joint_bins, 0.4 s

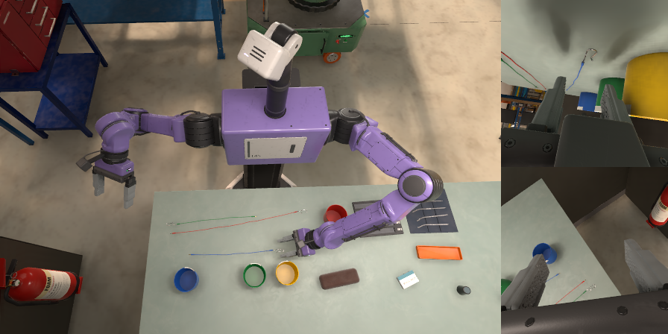R joints 133 124 103 140 40 131 -12, 299 -485 401, 64 -24 -73, -41 -91 -7, 94. L joints 114 30 28 117 63 -13 27, 413 37 56, 9 -74 -67, 99 11 0, 46. Torso joints 825. Base. Camera 574 -92 1208, -40 1 -91, 3 100 0

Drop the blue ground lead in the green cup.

128 128 128 128 128 128 128 255 109 128 132 116 126 127 120 75 128 128 128 128
